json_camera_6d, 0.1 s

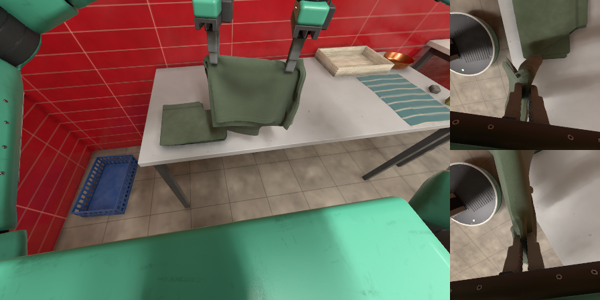R 163 -214 390, 0 58 81, 20 -80 57, 8. L -28 -247 412, 0 58 82, 20 -80 56, 11. Base. Head -9 54. Camera 550, 0 -58 -82
{"right": {"position": [0.163, -0.214, 0.390], "rotation": [-0.979, -0.168, 0.117, 0.204, -0.796, 0.570], "gripper": 0.008}, "left": {"position": [-0.028, -0.247, 0.412], "rotation": [-0.979, -0.166, 0.114, 0.202, -0.800, 0.565], "gripper": 0.011}, "base": [0.000, 0.000, 0.000], "head": [-0.149, 0.951]}

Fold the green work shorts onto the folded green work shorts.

{"right": {"position": [0.165, -0.214, 0.389], "rotation": [-0.979, -0.169, 0.118, 0.206, -0.795, 0.570], "gripper": 0.004}, "left": {"position": [-0.027, -0.247, 0.411], "rotation": [-0.979, -0.167, 0.113, 0.202, -0.800, 0.565], "gripper": 0.006}, "base": [0.000, 0.000, 0.000], "head": [-0.147, 0.950]}
